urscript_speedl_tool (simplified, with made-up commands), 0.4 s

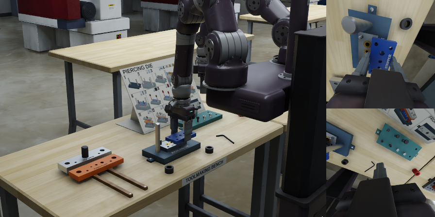R 171 551 1811, 0 100 0, 10 0 100, 0. L 66 650 1555, 0 100 0, 72 0 -70, 58. Base. Camera 736, 0 33 94, 100 0 0

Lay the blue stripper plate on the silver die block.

right: speedl(in_tool([0.000, 0.000, 0.000, 0.00, 0.00, 0.00]), a=5)
right: rq_move(255)
left: speedl(in_tool([-0.003, -0.093, 0.010, 0.00, 0.00, 0.00]), a=5)
left: rq_move(125)
set_base([0.000, 0.000, 0.000])
